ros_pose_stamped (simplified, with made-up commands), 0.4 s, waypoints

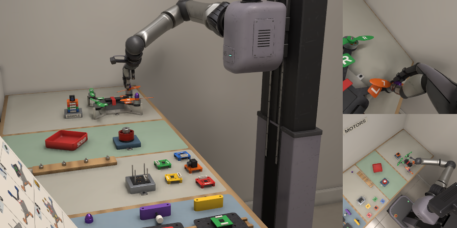R 373 -408 74, 1 1 -100, -3 -100 -1, 9, tips 16 30 104, 20 49 104, 5 54 106, -8 36 47. Base. Camera 722 1318 523, -28 -91 -31, -96 30 -1
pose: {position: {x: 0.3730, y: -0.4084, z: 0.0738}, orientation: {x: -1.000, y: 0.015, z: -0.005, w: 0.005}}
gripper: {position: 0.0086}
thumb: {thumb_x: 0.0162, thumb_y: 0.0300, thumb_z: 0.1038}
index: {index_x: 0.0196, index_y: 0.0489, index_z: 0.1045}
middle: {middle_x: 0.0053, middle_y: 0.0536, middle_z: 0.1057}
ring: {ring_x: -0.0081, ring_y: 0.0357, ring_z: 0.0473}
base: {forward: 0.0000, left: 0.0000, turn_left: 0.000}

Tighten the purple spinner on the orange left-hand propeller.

pose: {position: {x: 0.3706, y: -0.4094, z: 0.0748}, orientation: {x: -0.953, y: 0.302, z: 0.000, w: 0.000}}
gripper: {position: 0.0000}
thumb: {thumb_x: 0.0134, thumb_y: 0.0360, thumb_z: 0.1015}
index: {index_x: 0.0195, index_y: 0.0474, index_z: 0.1044}
middle: {middle_x: 0.0046, middle_y: 0.0452, middle_z: 0.1027}
ring: {ring_x: -0.0081, ring_y: 0.0354, ring_z: 0.0476}
